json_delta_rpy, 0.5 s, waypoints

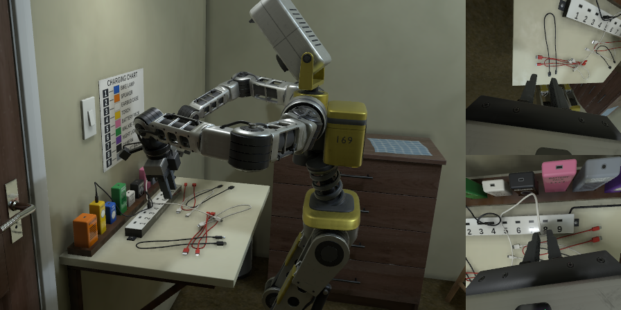R 516 -114 115, 27 6 -96, 18 -98 -1, 15. L 374 316 213, -10 -34 -93, 1 -94 34, 27. Base. Camera -22 1434 672, 19 -94 -29, -98 -21 3

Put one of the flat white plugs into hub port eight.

{"right": {"position": {"x": 27.9, "y": 0.5, "z": -18.9}, "rotation": {"roll": -0.3, "pitch": 0.3, "yaw": -9.7}, "grip": 0.00}, "left": {"position": {"x": 0.1, "y": 0.3, "z": -0.1}, "rotation": {"roll": -0.1, "pitch": 0.0, "yaw": 0.0}}, "base": {"forward": -0.1, "left": 0.0, "turn_left": 0.0}}
